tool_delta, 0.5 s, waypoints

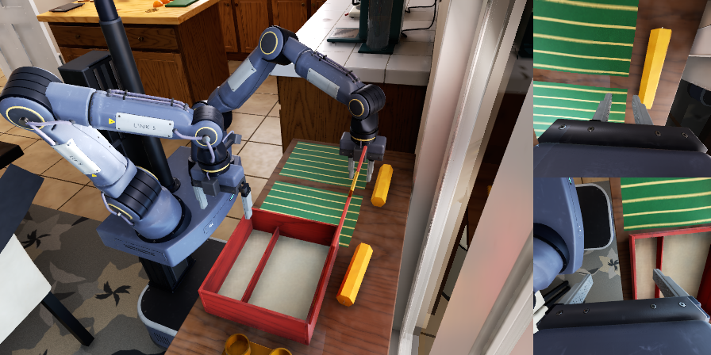R -155 587 639, 0 100 0, 93 0 -38, 110. L 199 646 798, 0 100 0, 93 0 -37, 36. Base. Camera 719, -6 62 78, 100 9 0

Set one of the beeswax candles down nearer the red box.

R501500500 L542557500499500502524 B500500500
